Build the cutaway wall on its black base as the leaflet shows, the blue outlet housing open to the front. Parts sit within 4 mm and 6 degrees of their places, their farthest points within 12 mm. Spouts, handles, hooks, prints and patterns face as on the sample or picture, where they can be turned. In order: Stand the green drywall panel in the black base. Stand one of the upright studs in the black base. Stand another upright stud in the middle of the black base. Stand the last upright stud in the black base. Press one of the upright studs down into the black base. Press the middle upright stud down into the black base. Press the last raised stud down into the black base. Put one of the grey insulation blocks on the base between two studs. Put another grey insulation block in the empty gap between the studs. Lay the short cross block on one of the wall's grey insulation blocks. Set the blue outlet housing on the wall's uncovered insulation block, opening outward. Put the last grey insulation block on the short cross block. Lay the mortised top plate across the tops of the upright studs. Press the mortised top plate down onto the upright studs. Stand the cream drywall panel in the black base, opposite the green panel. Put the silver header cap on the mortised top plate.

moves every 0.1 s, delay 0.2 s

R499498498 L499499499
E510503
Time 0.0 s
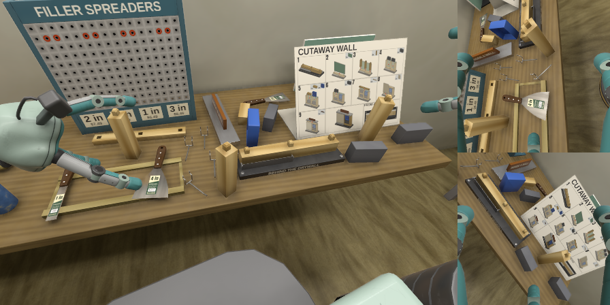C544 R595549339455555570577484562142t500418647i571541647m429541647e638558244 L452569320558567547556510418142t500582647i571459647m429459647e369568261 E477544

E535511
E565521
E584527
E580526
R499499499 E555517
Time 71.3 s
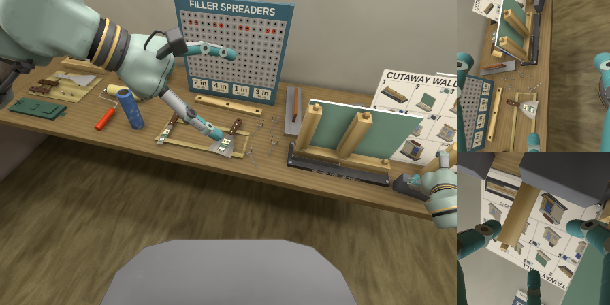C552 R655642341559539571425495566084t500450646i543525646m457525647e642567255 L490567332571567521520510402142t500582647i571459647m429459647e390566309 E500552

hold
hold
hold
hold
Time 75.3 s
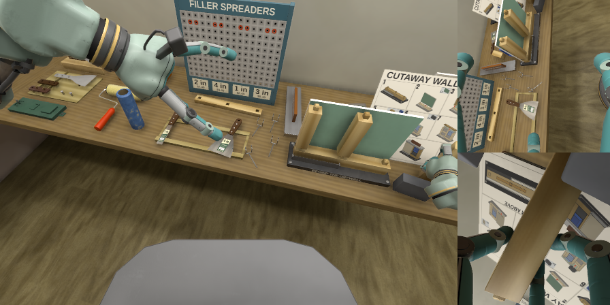C552 R675647358563532571425500567038t500465647i518515644m483516644e635575271 L490567332571567521520510402142t500582647i571459647m429459647e390566309 E500552

R465455496502490498500m503490497
R452456493501486498500
R444460491500483498500m502489497
R438468489498480499500
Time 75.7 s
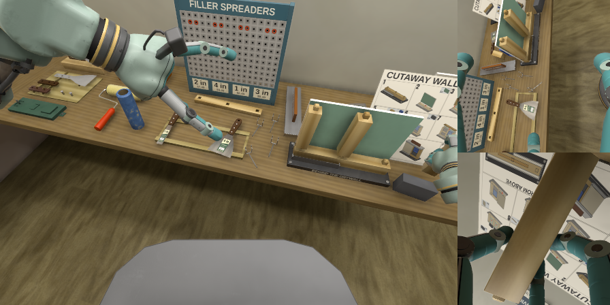C552 R668635358559530575422500562038t500465647i518515644m483516644e639569264 L490567332571567521520510402142t500582647i571459647m429459647e390566309 E500551

R435478491497480501500
R437486500497481501500
R443492510499483501500i497490497m502488497e499497507
R454496516501486501500
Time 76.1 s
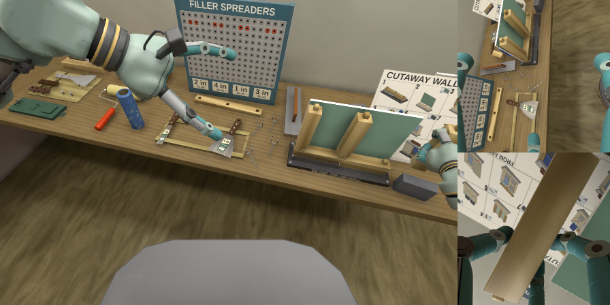C552 R649626356544532584411502545038t500465647i518515644m483516644e642564254 L490567332571567521520510402142t500582647i571459647m429459647e390566309 E500551

R464499517502489500500
R477501513502493500500
R486502508i498490498m501488498
R494503504
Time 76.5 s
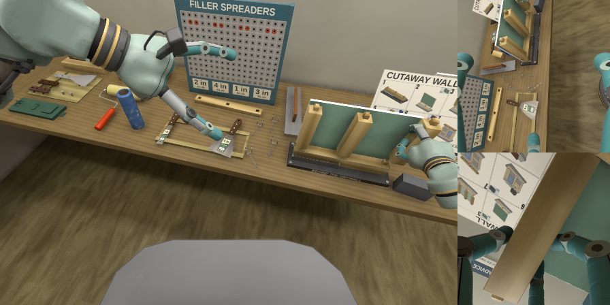C552 R635625361531532590405501532038t500465647i517515643m482515644e642563256 L490567332571567521520510402142t500582647i571459647m429459647e390566309 E500552

R497502503
R499501502
hold
Ri499489498
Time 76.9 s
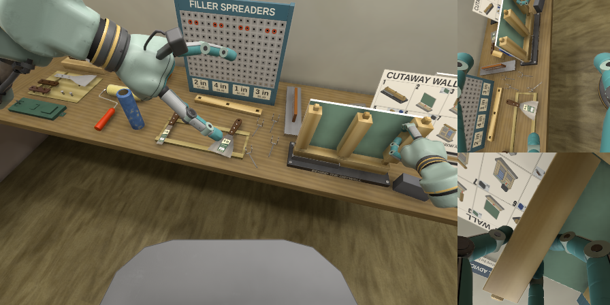C552 R633627363529531591405501530038t500465647i517515644m482515644e641564259 L490567332571567521520510402142t500582647i571459647m429459647e390566309 E500552

hold
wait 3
R499498498i500490498m500488498
hold
hold
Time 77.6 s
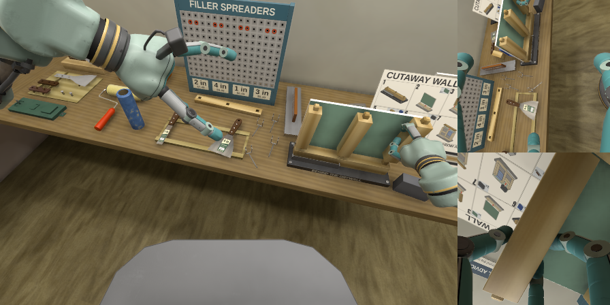C552 R633627363529531591405501530038t500465647i518515644m482515644e641565260 L490567332571567521520510402142t500582647i571459647m429459647e390566309 E500552

R497501499500501500500
R496504499
R496507500
R497507499500501500500i501489498
R498507499
R499507499
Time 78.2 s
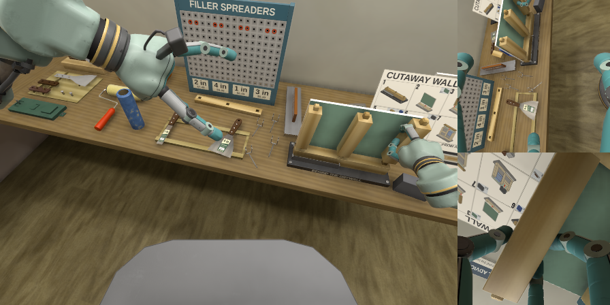C552 R632628363529531590405501531038t500465647i518515644m482515644e640565261 L490567332571567521520510402142t500582647i571459647m429459647e390566309 E500552

R499506499m499487498
R499506499
hold
Ri502490499m499488498
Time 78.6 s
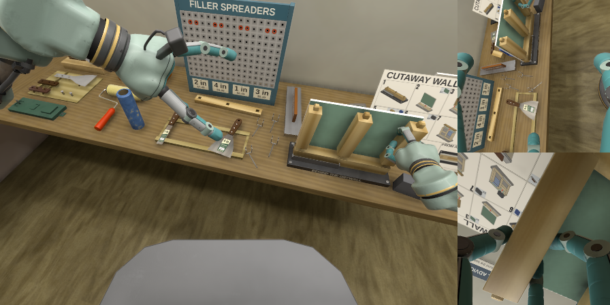C552 R632631363530531590405500531038t500464647i518514644m482515644e640567262 L490567332571567521520510402142t500582647i571459647m429459647e390566309 E500551

hold
hold
R500499500500500500500
Ri495493497m507493496
hold
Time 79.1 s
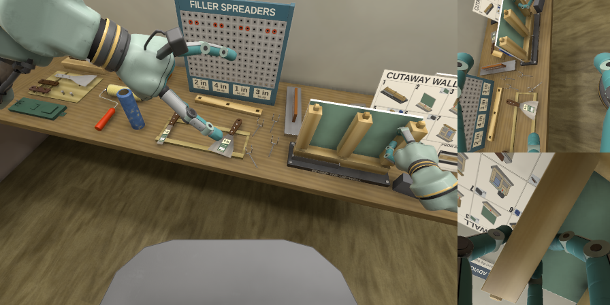C552 R633631363530530590405501531039t500464647i517514644m481514644e640567263 L490567332571567521520510402142t500582647i571459647m429459647e390566310 E500552

hold
hold
hold
R499498499500500500500
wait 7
Rt500516495i496494497m505493497
Rt500510497i502498500m499497500
Rt500499499i513504502m488503502
Rt500492500i519507503m481507503
Rt500491500i520507503m480507503
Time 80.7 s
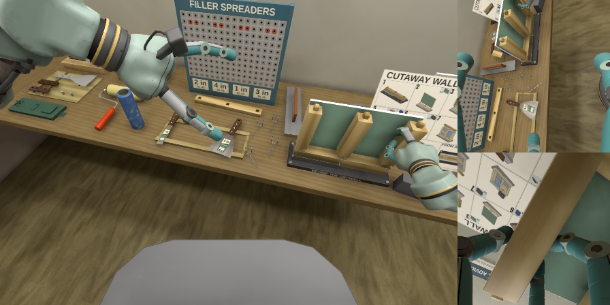C552 R633631363530530590405501531038t500465647i516516643m483516643e640567263 L490567332571567521520510402142t500582647i571459647m429459647e390566309 E500552

Ri514504501m485504501
Rt500497500i506501500m494501500
Ri501499500
Rt500501500m501499500
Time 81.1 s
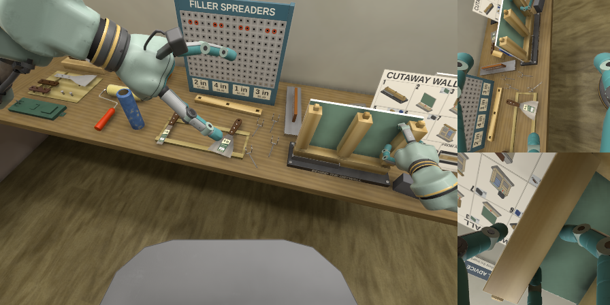C552 R633631363530530590405501531069t500457646i536522646m464522647e640567263 L490567332571567521520510402142t500582647i571459647m429459647e390566309 E500552

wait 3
R495497488500500501500
R491495476
R487490463
R485485458499501500500t500504500i497498500m504498500
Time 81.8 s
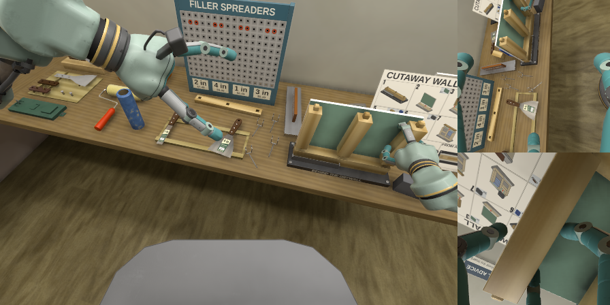C552 R633631363530530590405501531070t500457646i537522646m462521646e640567262 L490567332571567521520510402142t500582647i571459647m429459647e390566309 E500552

R483481465493503502500t500505500i496498500
R483478477486506504500t500505500i496498500m504498500
R484474491481508505500t500505500i496498500m504498500
R486470500477508506500t500505500i496498500m504498500
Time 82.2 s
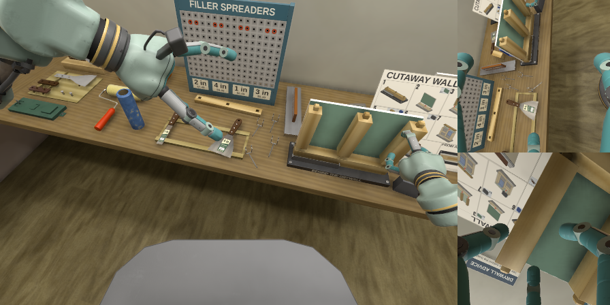C552 R629628352531532589405501532065t500460647i535521646m465520647e642565254 L490567332571567521520510402142t500582647i571459647m429459647e390566309 E500551

R489468505475508505500t500505500i496498500m504498500
R494467506474507505500t500505500i496498500m504498500
R500468507473505503500t500505500i496497500m504498500
R505470509473503502500t500505500i496497500m504498500
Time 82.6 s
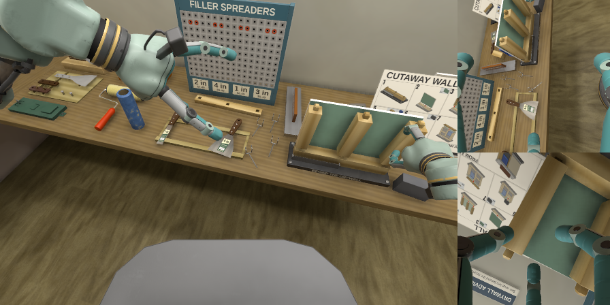C552 R625621350536552577409503540054t500466647i531518646m469518647e643561254 L490567332571567521520510402142t500582647i571459647m429459647e390566309 E500552

R509472512473501502500t500505500i496497500m504497500e491480532 Le500500500
R510475514473500503500t500505500i496498500m504497500
R510478515473499505500t500505500i496498500m504498500
R510480515473498507500t500505500i496498500m504498500
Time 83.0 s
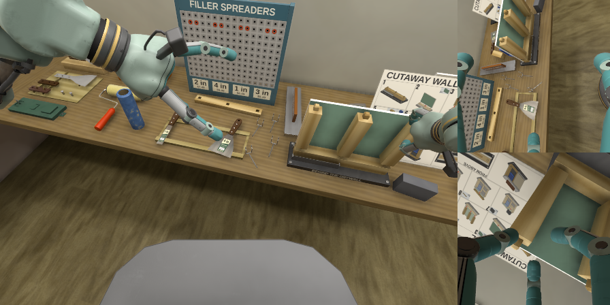C552 R627612353538572558410513542043t500472646i526515646m473516646e641556260 L490567332571567521520510402142t500582647i571459647m429459647e390566309 E500552

R509482514474498509500t500505500i496498500m504498500
R509484512475497511500t500505500i496498500m504498500
R509487511477497513500t500505500i496498500m504498500
R509489510478497515500t500505500i496498500m504498500
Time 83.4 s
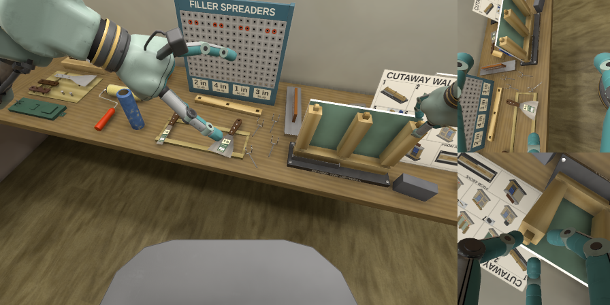C552 R631607357532588535409519537032t500478646i522513646m478513647e637550271 L490567332571567521520510402142t500582647i571459647m429459647e390566309 E500552

R509490510481497517500t500505500i496498500m504497500
R508491510483497517500t500505500i496498500m504497500
R507492508487498516500t500505500i496497500m504497500
R505493507491498514500t500505500i496497500m504498500
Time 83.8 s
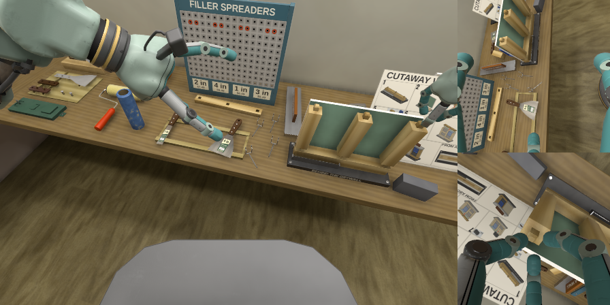C552 R633604360518598513405513530022t500484646i518511646m482510647e631546282 L490567332571567521520510402142t500582647i571459647m429459647e390565309 E500552

R503495504495499509500t500505500i496497500m505498500
Rt500505500i496498500m505498500
R500497499499500502500t500505500i496498500m505497500
Rt500504500i496498500m505497500
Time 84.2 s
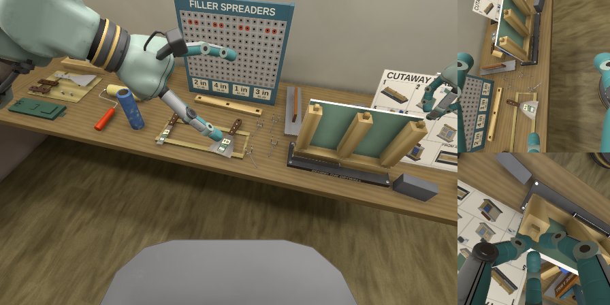C552 R635602362502600501404501526011t500490647i513508647m487508647e625545291 L490567332571567521520510402142t500582647i571459647m429459647e390565309 E500552

Ri496497500m505497500
Ri496497500m505497500
Ri495497499m505497499
R498503499t500502499i498499499m503498498
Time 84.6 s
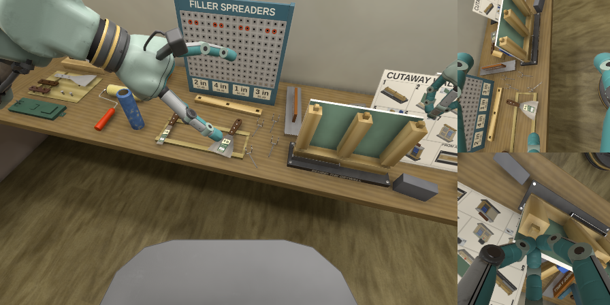C552 R636602363500600500403500526001t500494647i509506647m491505647e624545293 L490567332571567521520510402142t500582647i571459647m429459647e390565309 E500552

R498508499t500506498i494497497m507496496
R498512499t500506497
R498513500
R498512500
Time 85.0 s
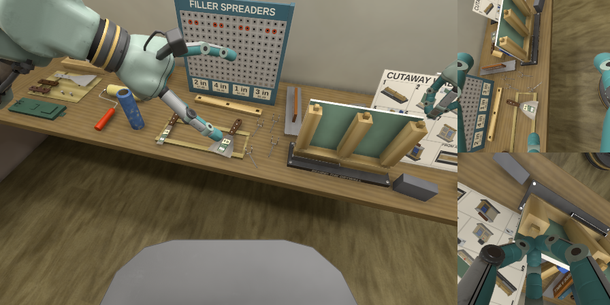C552 R635603363500600500403500526000t500494647i508505647m493505648e624546293 L490567332571567521520510402142t500582647i571459647m429459647e390565309 E500551

R498511500
R498510498
R498509498t500504498i495497497
R499510498m506496497
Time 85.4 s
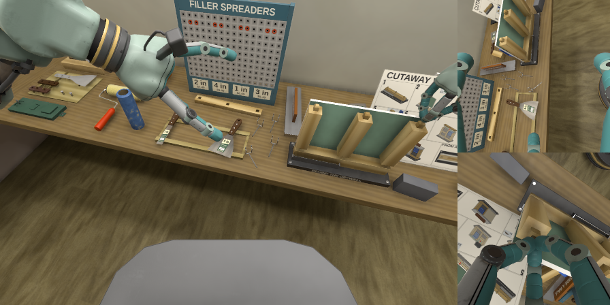C552 R635608363500600500404500526000t500495647i507505647m493505648e624548293 L490567332571567521520510402142t500582647i571459647m429459647e390565309 E500552

R499513498t500507496i492495495m509494494
R500519497
R500523497t500507497
R502527497m509493495
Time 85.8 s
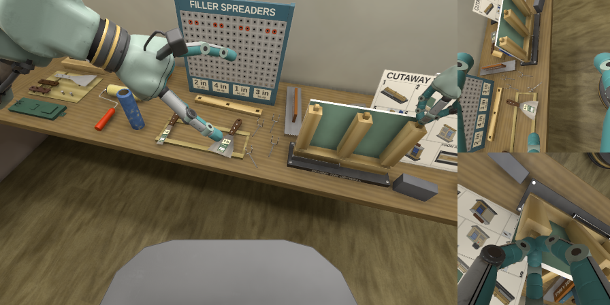C552 R635610364500600501403499526000t500495647i507505647m493505648e625549293 L490567332571567521520510403142t500582647i571459647m429459647e390566309 E500551

R502529498
R503526498
R503520497
R503514497e498503502
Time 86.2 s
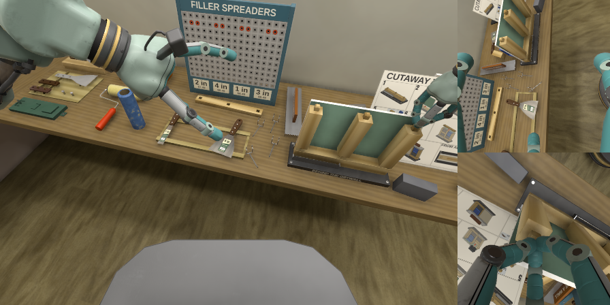C551 R635613364500600501403499526000t500496646i507506647m493506647e625551294 L490567332572566522520510403142t500582647i571459647m429459647e391566310 E500552

R503506497e498497501
R503502497e499497500
R502497497e499497500
R502489497
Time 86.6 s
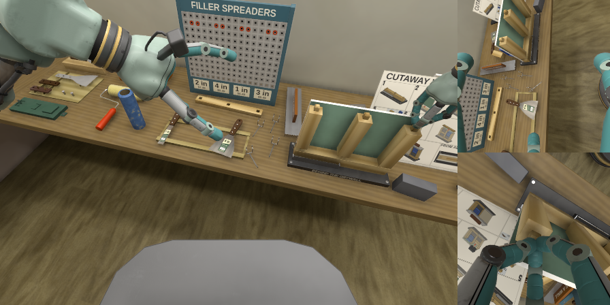C551 R636613365500600501403499526000t500496646i507506647m493506647e625551295 L490567333572566521520510403142t500582647i571459647m429459647e391566310 E500551

R499480497
R487469500
R471464504t500507496i492494495m510493494
R451470510t500508495i490494494m511492493
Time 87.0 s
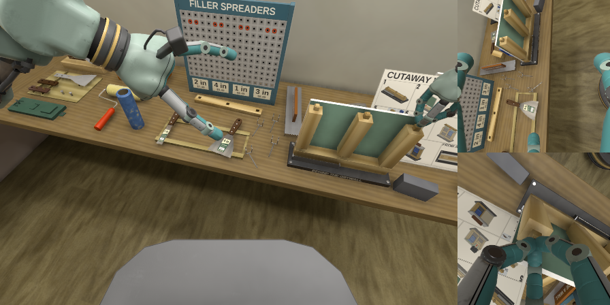C552 R635611363500600500404500526000t500495647i507505647m494505647e624549292 L490567332571567521520510402142t500582647i571459647m429459647e390565309 E500551

R437481515t500509495i489493494m512492493
R431492517t500510495i488492493m513491492
R431496518t500511494i488492492m514491491e475492524
R440498515t500509495i490494494m511492493e476493522
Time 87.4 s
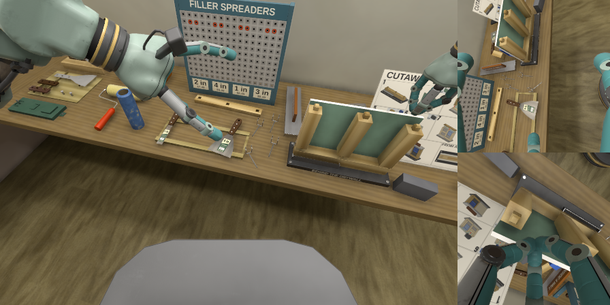C552 R624602366500600500403500526000t500495647i507505646m494505647e622544295 L490567332571567522520510403142t500582647i571459647m429459647e390565309 E500552

R450498511t500504498i496497498m505496497
R467498506t500503498
Ri496498498m505497497
hold
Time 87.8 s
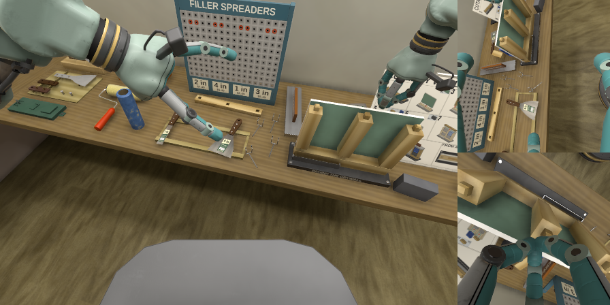C552 R605602371500600500403500526000t500495647i507505647m494505647e616542301 L490567332571567521520510402142t500582647i571459647m429459647e390565309 E500551

hold
Rm505497497
hold
R499500498
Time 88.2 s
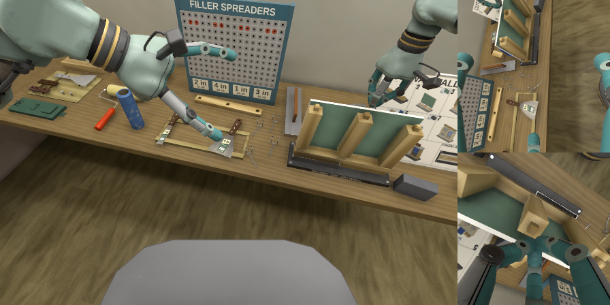C552 R600602373500600500404500526000t500494647i507505647m493505647e614542303 L490567332571567521520510402142t500582647i571459647m429459647e390565309 E500552

R499504498i496498497
R500509498t500503498
R500513499
R500515499501500499500
R500514499
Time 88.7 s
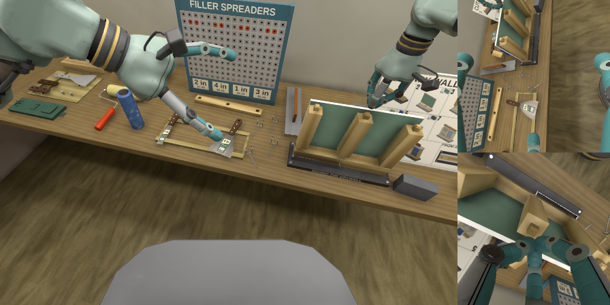C552 R601604372500600500403500526000t500494647i507505646m494505647e614542303 L490567332571567521520510402142t500582647i571459647m429459647e390565309 E500552

R500512499
R500511499
R499510498
R499511498t500503498
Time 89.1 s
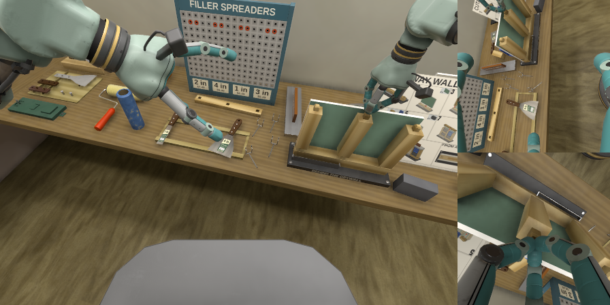C552 R601608373500600501403500526000t500494647i507505646m494505647e615545303 L490567332571567521520510402142t500582647i571459647m429459647e390565309 E500551

R500514498t500506497i493496496m508496495
R501519498m508495495
R501523498t500507497
R502526498
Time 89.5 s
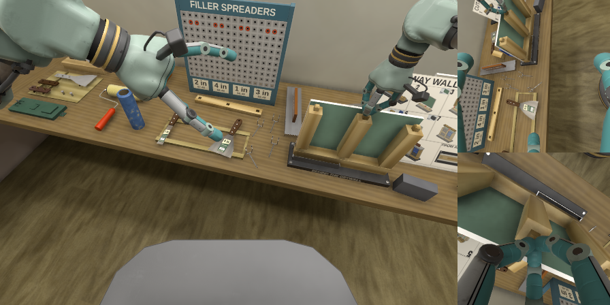C552 R601610373500600502404500526000t500494646i508505646m493505647e615546303 L490567332571567522520510403142t500582647i571459647m429459647e390566309 E500551

R502527498
R502523497i492495496
R502521497t500507498i492494497m509493496
R502514497498500500500
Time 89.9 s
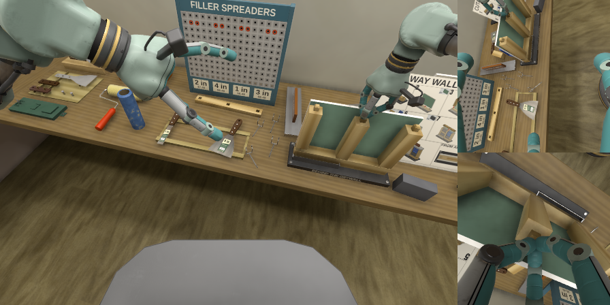C551 R601613374500600502403500526000t500495646i508506646m493506647e616548304 L490567332571567522520510403142t500582647i571459647m429459647e391566310 E500551

R502507498
R502503498
R502498498
R501490497
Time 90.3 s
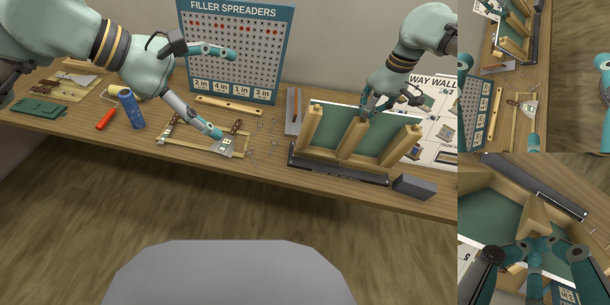C551 R601613374500600502403500526000t500495647i507506647m494505648e615549304 L490567333571567521520510402142t500582647i571459647m429459647e391566310 E500552

R499481497
R487470500t500507496m509494494
R472464504i492494495m510493494
R452471510t500508495i490494494m511492493e471481520
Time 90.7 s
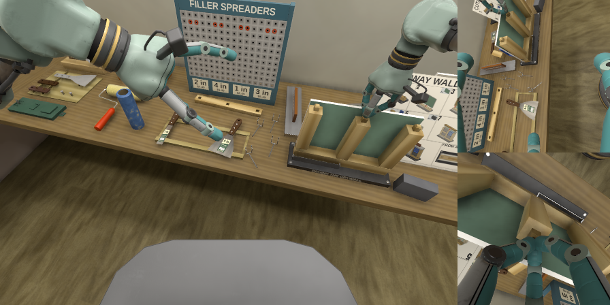C552 R601610372500600500404500526000t500495647i507505647m494505648e615547302 L490567332571567521520510402142t500582647i571459647m429459647e390565309 E500551

R438482515t500509495i489493493m512492492
R431492517t500510494i488492492m513491491
R431496518t500511494i487492492m514491491
R440498515t500509496i490493494m511492493
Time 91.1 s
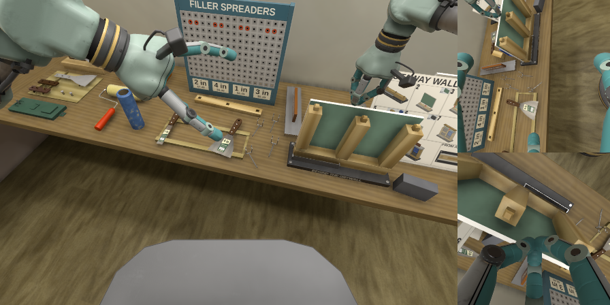C552 R587602376500600501403500526000t500495647i507505647m494505648e609541307 L490567332571567522520510403142t500582647i571459647m429459647e390565309 E500552

R451498511t500504498i496497498m505496497
R468499506
Rt500504497i496498497
Rm505497496
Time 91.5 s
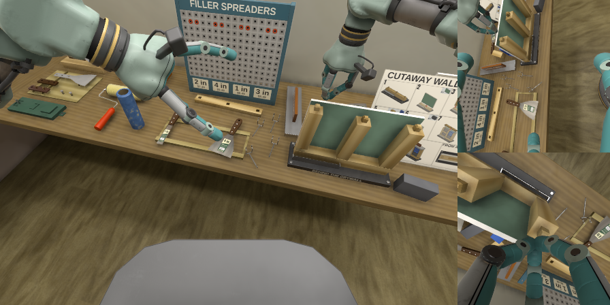C552 R569602381501600500403500526000t500494647i507505647m494505648e597540314 L490567332571567521520510402142t500582647i571459647m429459647e390565309 E500551

hold
Rt500504498m505497497
hold
R500498498
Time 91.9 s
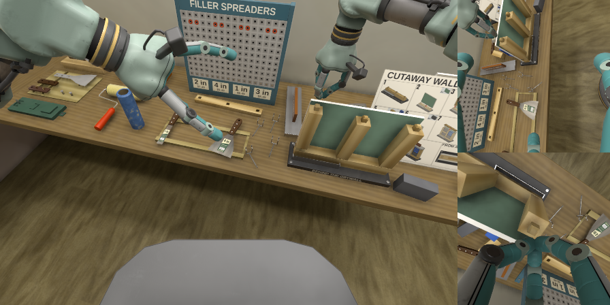C552 R566602382500600500404500526000t500494647i507505646m494505647e594540316 L490567332571567521520510402142t500582647i571459647m429459647e390565309 E500552

hold
R500501498
R500505498
R501510498t500503498
R501513498
R501514498m505497497
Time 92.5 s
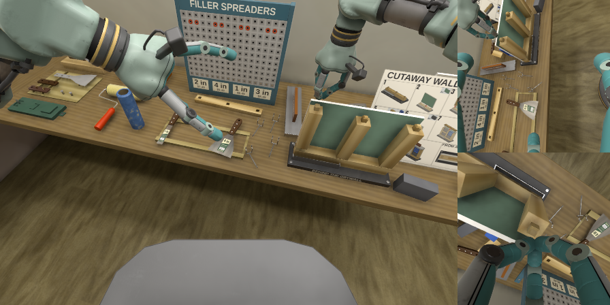C552 R566603382500600501404500526000t500494647i507505646m494505647e594540316 L490567332571567521520510402142t500582647i571459647m429459647e390565309 E500552

R500513498
R500511498
R500509499
R500510498
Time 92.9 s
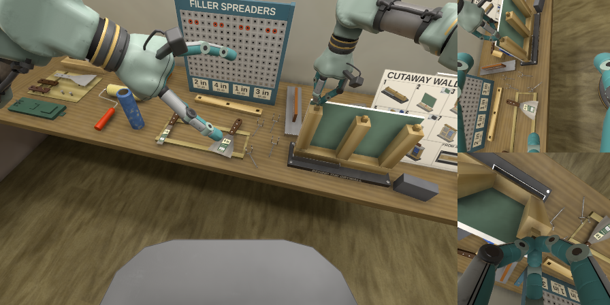C552 R567607382500600500403500526000t500494646i507505646m494505647e595543316 L490567332571567521520510402142t500582647i571459647m429459647e390565309 E500552

R500512498
R500516498t500504498i496498498
R501521497499500500500t500507497i493496496m508495495
R501524498
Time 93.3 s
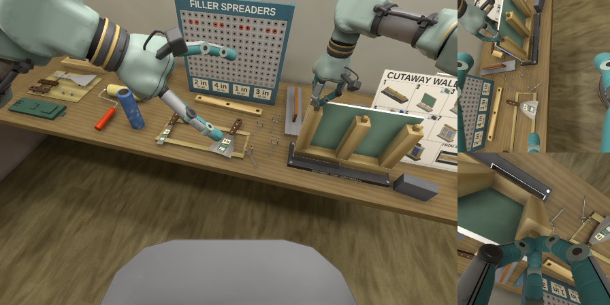C552 R566610382500600501403500526000t500494646i507505646m493505647e595544317 L490567332571567521520510403142t500582647i571459647m429459647e390565309 E500551

R502526498i492495496e496514503
R502525498e496512503
Rt500507497
R502516497m509493495
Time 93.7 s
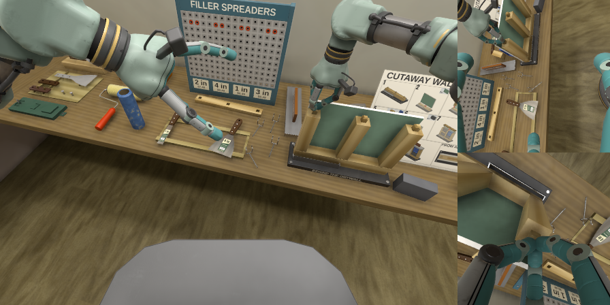C551 R566613383500600501403499526000t500495646i507506646m493506647e595547318 L490567332571567521520510403142t500582647i571459647m429459647e391566310 E500552

R502509498
R502503498
R501499498
R501492497
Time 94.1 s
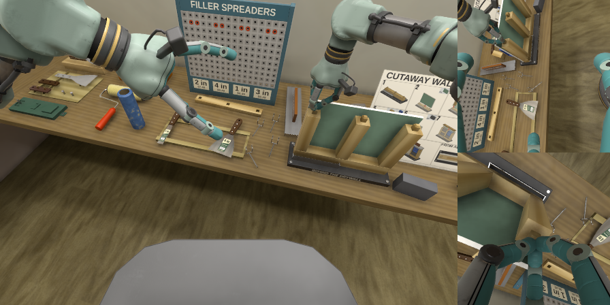C551 R567613383500600501403500526000t500495646i507506646m493506647e595546318 L490567333571567521520510403142t500582647i571459647m429459647e391566310 E500552

R501484497
R501480497i492494496m509493495
R500482497i492494496m509493495
Rt500508496i491494495m511492494
